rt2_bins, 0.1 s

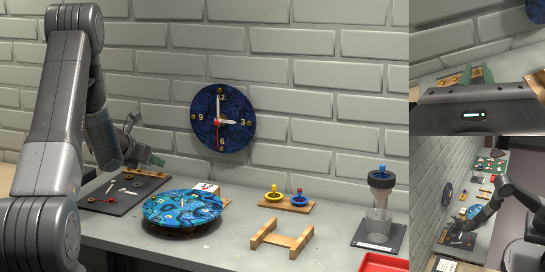R 735 204 61, 80 -19 -57, -23 -97 0, 24. Base. Camera -513 -598 649, 84 44 -33, 45 -89 -4

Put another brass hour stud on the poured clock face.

0 130 127 123 128 128 128 200 128 128 128
